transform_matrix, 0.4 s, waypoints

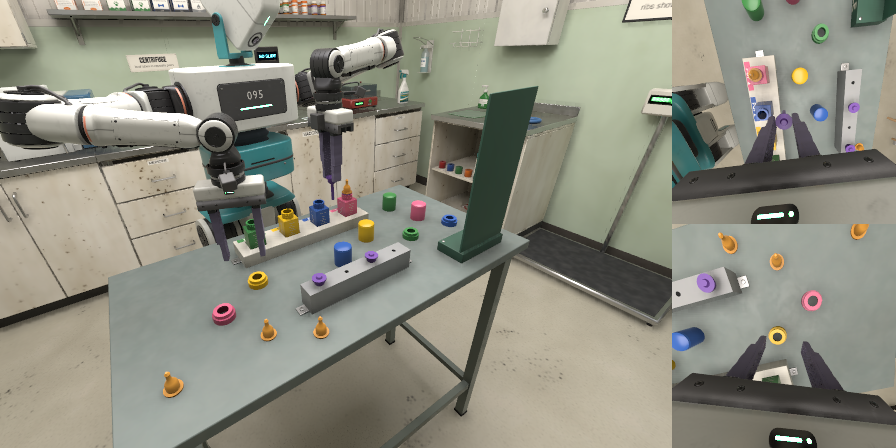R 432 -226 102, 0 1 -100, -50 -87 0, 66. L 403 56 197, 1 0 -100, 100 -8 1, 30. Base. Camera 1004 -437 485, -67 56 -49, 65 76 -3
right matrix: 0.867 -0.498 -0.003 0.432 -0.498 -0.867 0.005 -0.226 -0.005 -0.004 -1.000 0.102; gripper: 0.066
left matrix: 0.080 0.997 0.007 0.403 0.997 -0.080 -0.002 0.056 -0.001 0.007 -1.000 0.197; gripper: 0.030
base: 0.000 0.000 0.000

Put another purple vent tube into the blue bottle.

right matrix: 1.000 -0.028 0.003 0.472 -0.028 -1.000 -0.002 -0.299 0.003 0.002 -1.000 0.062
left matrix: 0.067 0.998 -0.005 0.345 0.998 -0.067 -0.001 0.051 -0.002 -0.005 -1.000 0.156; gripper: 0.026
